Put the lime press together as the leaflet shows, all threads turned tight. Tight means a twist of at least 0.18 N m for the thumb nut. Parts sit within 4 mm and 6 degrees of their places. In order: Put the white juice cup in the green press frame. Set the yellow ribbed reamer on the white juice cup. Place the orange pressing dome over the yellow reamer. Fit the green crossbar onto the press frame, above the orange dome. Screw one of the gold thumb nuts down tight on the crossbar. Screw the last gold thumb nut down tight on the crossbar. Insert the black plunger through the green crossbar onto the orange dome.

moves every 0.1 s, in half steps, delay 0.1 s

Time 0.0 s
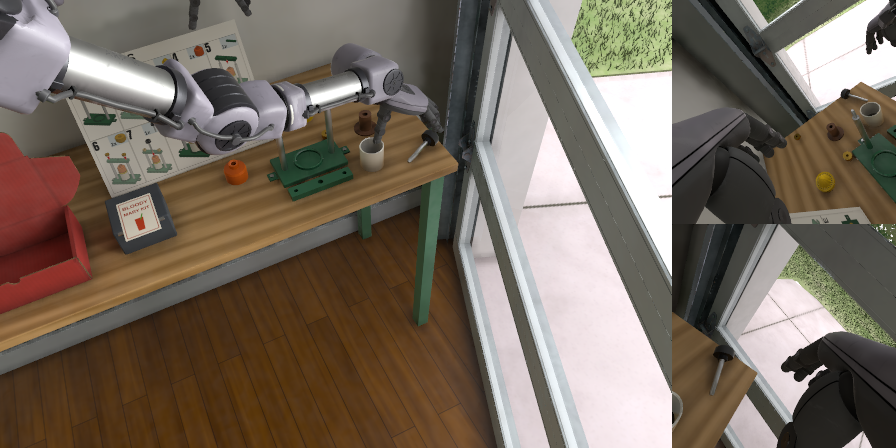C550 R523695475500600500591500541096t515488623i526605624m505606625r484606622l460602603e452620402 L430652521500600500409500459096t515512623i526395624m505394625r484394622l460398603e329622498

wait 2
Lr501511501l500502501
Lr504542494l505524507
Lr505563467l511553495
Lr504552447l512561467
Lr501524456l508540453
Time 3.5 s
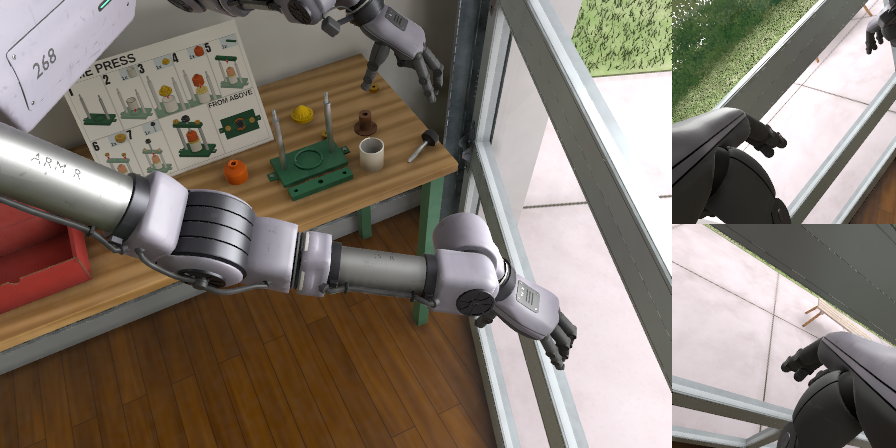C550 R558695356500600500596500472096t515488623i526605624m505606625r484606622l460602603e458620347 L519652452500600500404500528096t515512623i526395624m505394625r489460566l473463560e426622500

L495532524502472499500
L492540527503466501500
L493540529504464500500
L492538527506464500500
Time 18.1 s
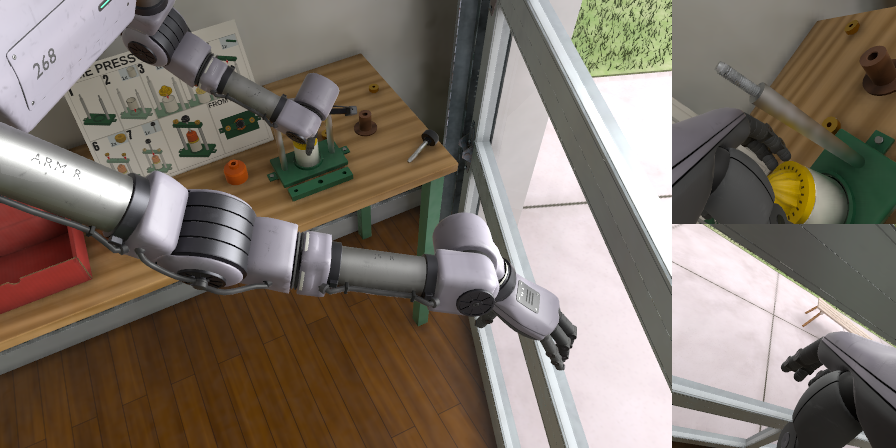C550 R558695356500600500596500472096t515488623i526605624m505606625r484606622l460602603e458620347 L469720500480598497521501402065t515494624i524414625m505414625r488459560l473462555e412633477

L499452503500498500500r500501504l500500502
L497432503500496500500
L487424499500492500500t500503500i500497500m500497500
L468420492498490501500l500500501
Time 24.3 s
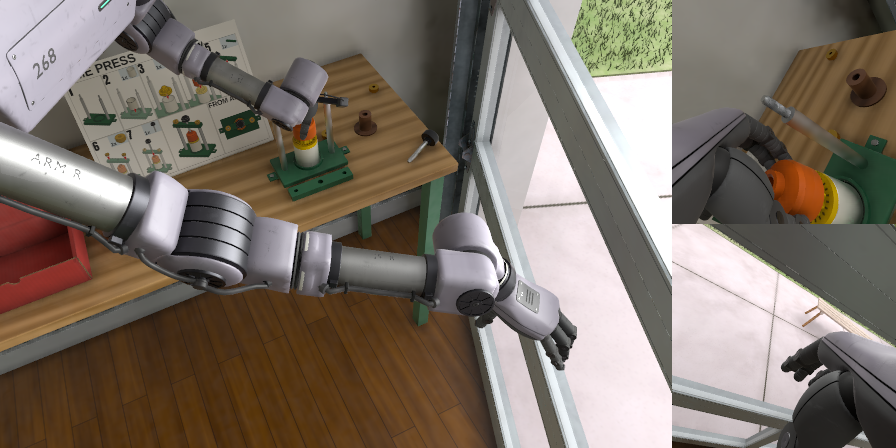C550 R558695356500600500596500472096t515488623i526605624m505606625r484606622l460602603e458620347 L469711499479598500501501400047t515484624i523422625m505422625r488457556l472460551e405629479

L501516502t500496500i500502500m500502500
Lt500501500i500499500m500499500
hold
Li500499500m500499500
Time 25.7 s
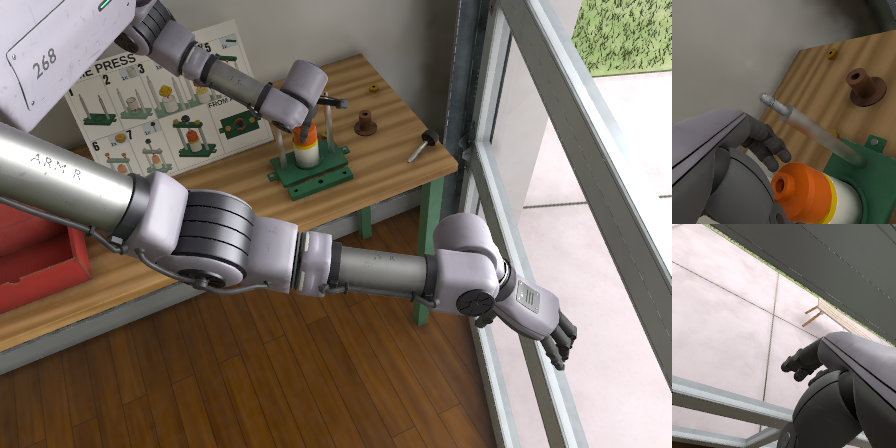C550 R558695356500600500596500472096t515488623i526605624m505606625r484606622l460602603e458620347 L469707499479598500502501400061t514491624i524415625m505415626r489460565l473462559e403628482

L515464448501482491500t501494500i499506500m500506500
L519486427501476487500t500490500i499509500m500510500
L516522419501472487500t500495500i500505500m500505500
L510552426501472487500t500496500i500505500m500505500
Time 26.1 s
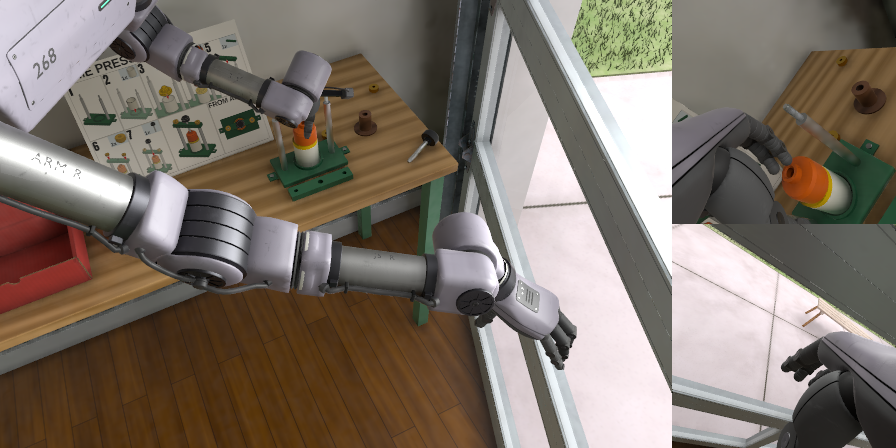C550 R558695356500600500596500472096t515488623i526605624m505606625r484606622l460602603e458620347 L472701487487599499516501401047t515484624i523422626m505423626r489460566l473462559e404633469

L510574441503472486500t500497500i500503500m500503500
L510584461503476488500t500497500
L509588485504480490500t500496499i500503499m500503499
L505584502503484492500t500500499i500501500m500501500
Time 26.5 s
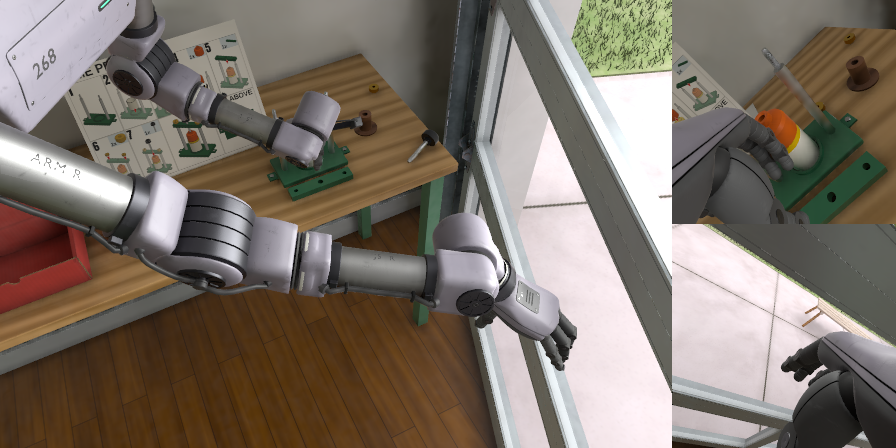C550 R558695356500600500596500472096t515488623i526605624m505606625r484606622l460602603e458620347 L475718476497600499535500406040t515481624i523426625m505426626r489460566l473462560e412638456

L498562512500490496500t500499500
L497542514m500499500
L497518508499498498500
L499506503
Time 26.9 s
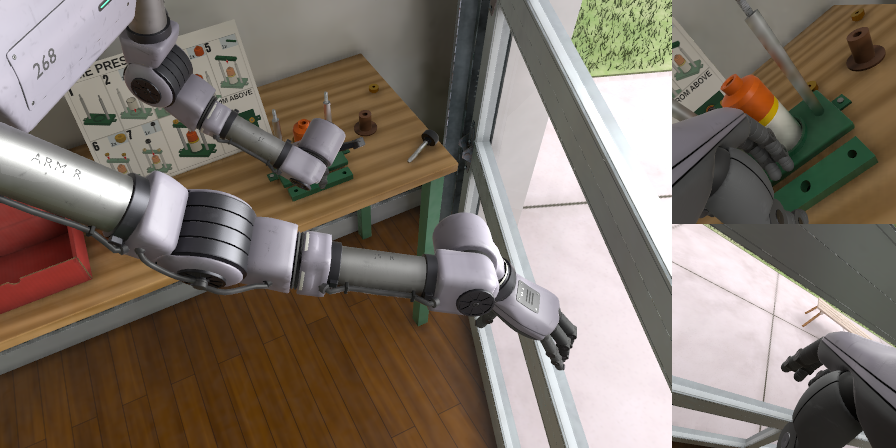C550 R558695356500600500596500472096t515488623i526605624m505606625r484606622l460602603e458620347 L475730478500600500541500409038t515480624i523427625m505427625r489460566l473462560e416639456

hold
hold
L498508501500502500500
L497516503
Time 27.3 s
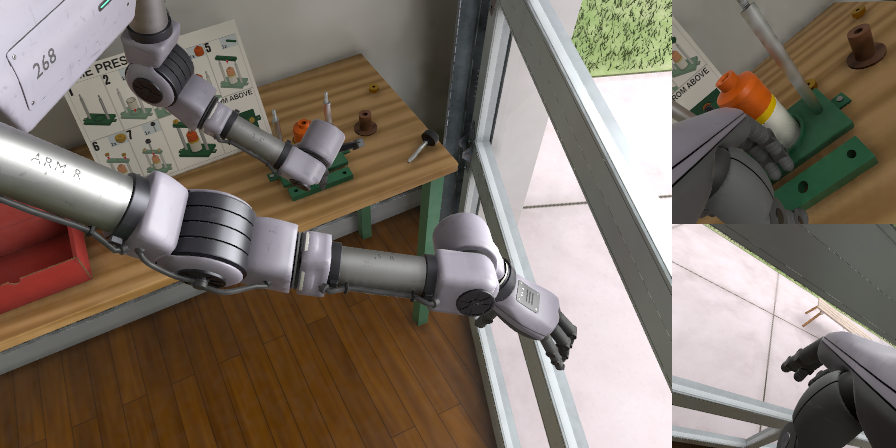C550 R558695356500600500596500472096t515488623i526605624m505606625r484606622l460602603e458620347 L475731478500600500541500409038t515479624i523427625m505427625r489460566l473462560e416640456

L499518503
L501516502
L500514500
L500510500
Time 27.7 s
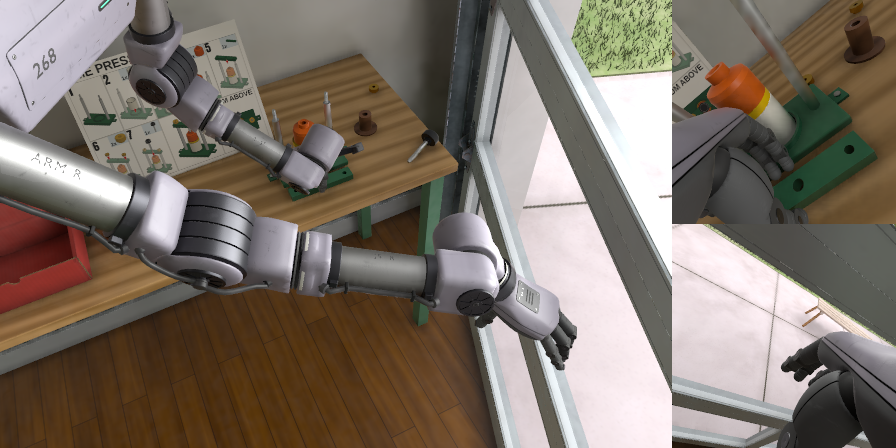C550 R558695356500600500596500472096t515488623i526605624m505606625r484606622l460602603e458620347 L475735479500600500541500409038t515479624i523427625m505427625r489460566l473462560e418640455

L501508497
L500508496t500499500i500502500m500501501
L500508496t500495500i499506500
L500508496500500500500t500492500i499509500m500499501
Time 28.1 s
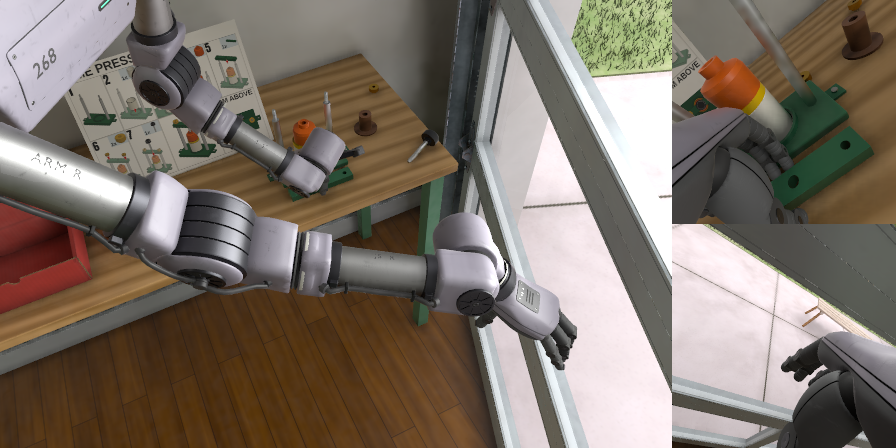C550 R558695356500600500596500472096t515488623i526605624m505606625r484606622l460602603e458620347 L475736478500600500541500409036t515479624i523428625m505429625r489460566l473462560e419640454

Lt500489500i499511500
Lt500499500i500501499m500501500
L499504498t501493498i500503498m500506499r500500498l500500498
Lt502485495i499507497m500510497r500500497
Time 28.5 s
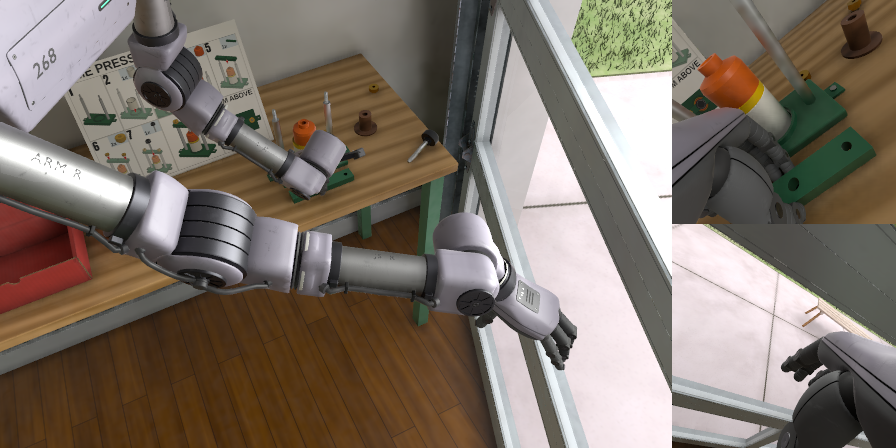C550 R558695356500600500596500472096t515488623i526605624m505606625r484606622l460602603e458620347 L475736478500600501541501409029t515475625i522432626m505429625r489460566l473462559e420640454

Lt502481494i499510497m500510497l500500497
Lt502481494i499512497m500509497r500500497
Lr500500497l500500498
Li499512497l500500498
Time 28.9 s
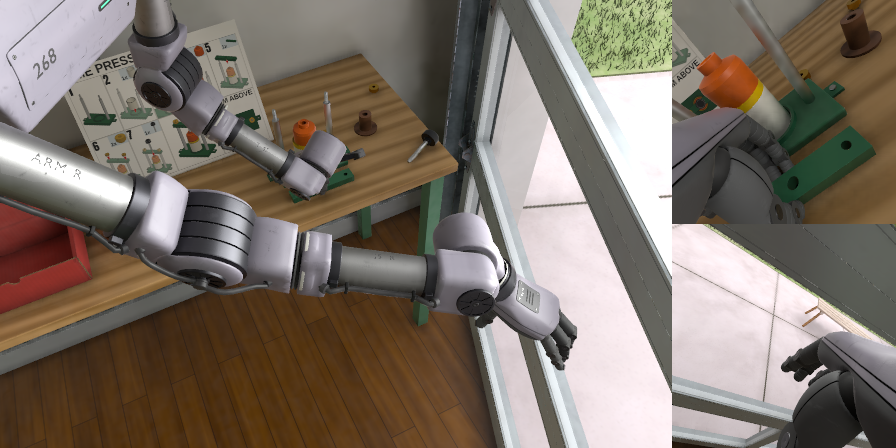C550 R558695356500600500596500472096t515488623i526605624m505606625r484606622l460602603e458620347 L475737478500600500541500409025t515472624i522433625m505432624r489460562l473462556e420640454

L500498500500500500500r500500497l500500498
L499480498
L499458498t502481494r500499497l500499498
L498434496
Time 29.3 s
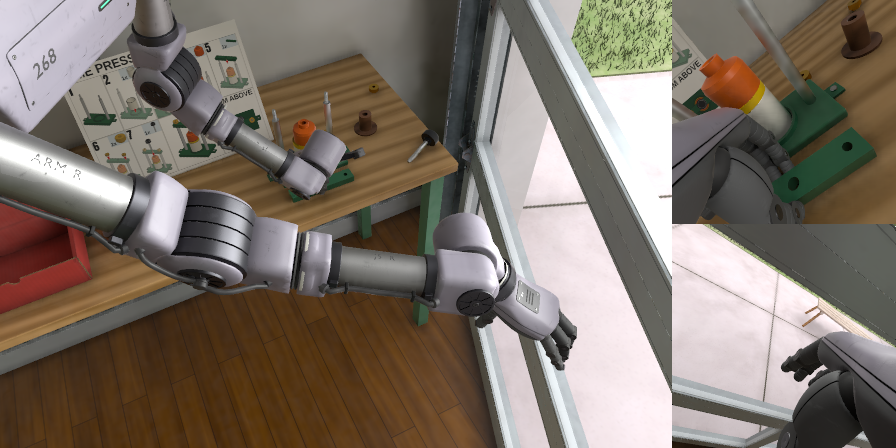C550 R558695356500600500596500472096t515488623i526605624m505606625r484606622l460602603e458620347 L475734477500600500541500409025t515473624i522433625m505433624r489460559l473462554e417640454

L500416494
L500404494r500499499l500499498
L499398498
L496398517
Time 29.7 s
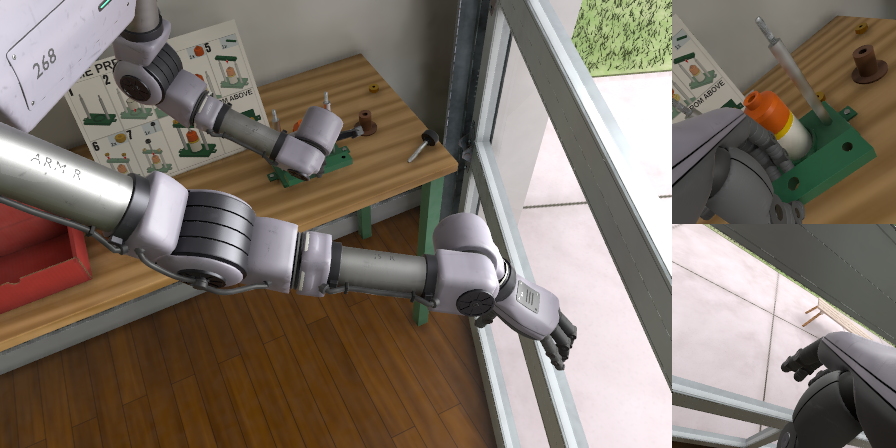C550 R558695356500600500596500472096t515488623i526605624m505606625r484606622l460602603e458620347 L475715476500600500541500409025t515472624i522433625m505433624r488459557l473461552e408637458

L493406535r500499499l500499499
L487416556
L480424565
L476438567500500500500
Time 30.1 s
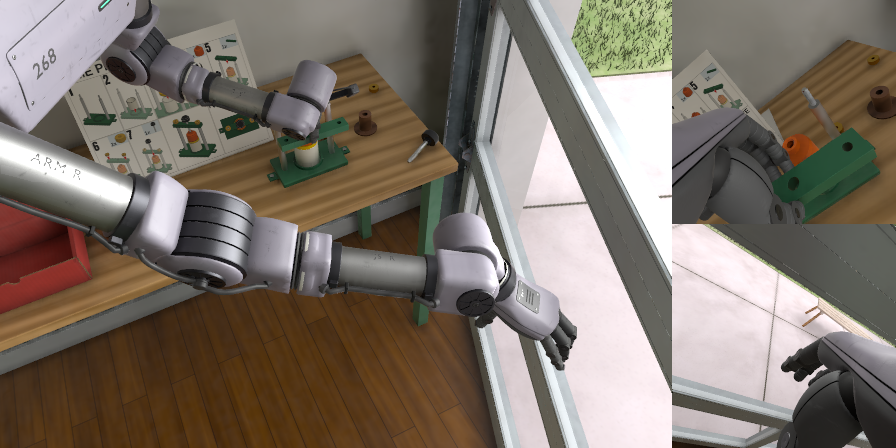C550 R558695356500600500596500472096t515488623i526605624m505606625r484606622l460602603e458620347 L472695485500600500541500409025t515472624i522433625m505433624r488457556l472460551e402631474

L478454557
L481472547
L483486537
L490494522
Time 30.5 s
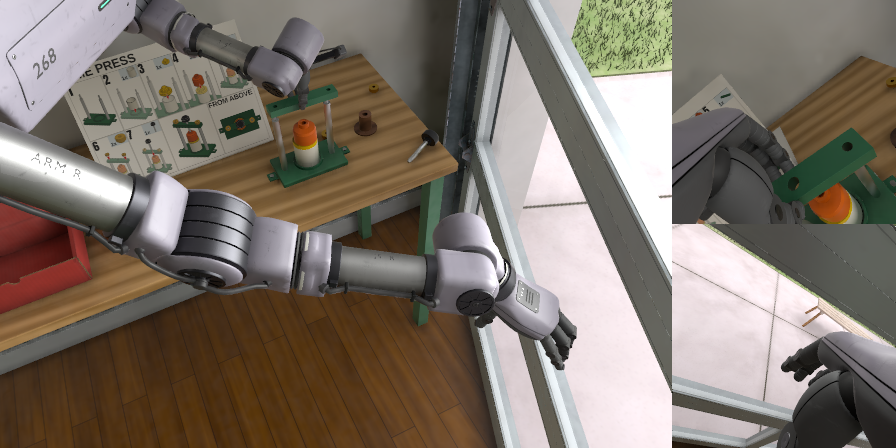C550 R558695356500600500596500472096t515488623i526605624m505606625r484606622l460602603e458620347 L468687497500600500541500409025t515472624i522433625m505433624r488457556l472460551e400619493

hold
hold
hold
hold
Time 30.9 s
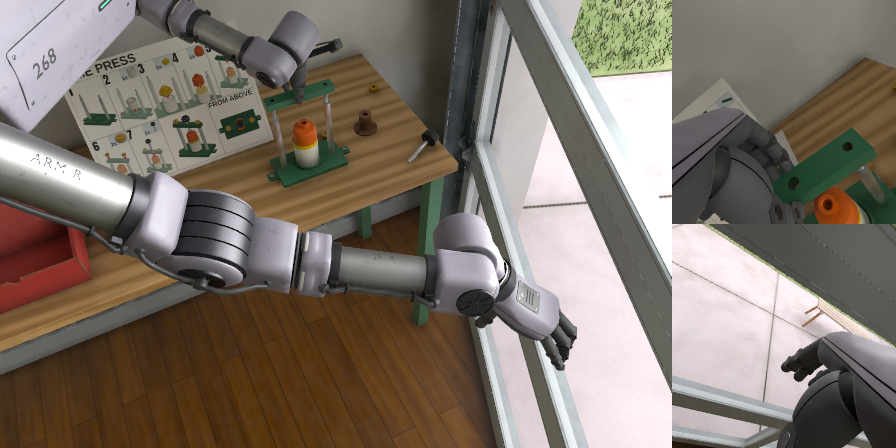C550 R558695356500600500596500472096t515488623i526605624m505606625r484606622l460602603e458620347 L467686498500600500541500409025t515472624i522433625m505433624r488457556l472460551e401618495

L500500500
hold
L499500503
hold
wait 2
